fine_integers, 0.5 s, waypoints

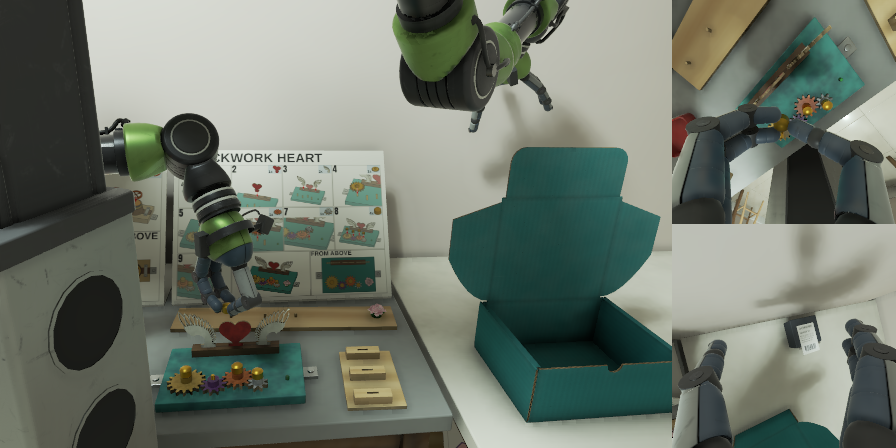R 729 -423 348, 56 -20 -81, 21 -91 37, 126, tips 0 -75 146, 12 74 147, -12 74 147. L 210 -50 105, 6 3 -100, -47 -88 -5, 6, tips 0 12 129, 12 -12 131, -12 -10 130. Base. Camera -356 -356 463, 91 24 -33, 27 -96 3
72945,-42320,34834,26944,4395,7800,12610,0,-7486,14559,1152,7364,14673,-1151,7364,14673,21034,-4978,10468,-30042,7595,-731,628,0,1247,12905,1151,-1151,13060,-1152,-1031,13020,0,0,0

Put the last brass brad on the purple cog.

72953,-42328,34822,26938,4398,7798,12610,0,-7483,14560,1151,7360,14675,-1151,7360,14675,15289,-5356,4356,-28251,13726,52,0,0,939,12742,1152,-851,12860,-1152,-951,12990,7,3,2
